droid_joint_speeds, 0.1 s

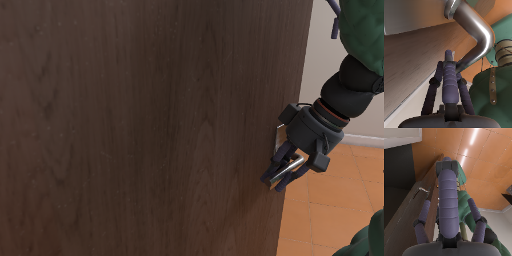R joints -10 21 2 88 -21 74 16, 537 -187 1225, 0 0 -100, 0 -100 0, 102. L joints -39 9 41 120 -70 48 88, 343 71 1004, 34 35 -88, -16 -90 -41, 23. Torso joints 299. Camera -40 465 1338, 80 -45 -40, -49 -87 1

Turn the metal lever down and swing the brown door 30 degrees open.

[-0.01, 0.00, 0.00, 0.00, 0.00, 0.00, 0.01, 0.00, -0.01, -0.03, -0.04, 0.03, 0.06, -0.02, -0.05, 0.38, 0.000]
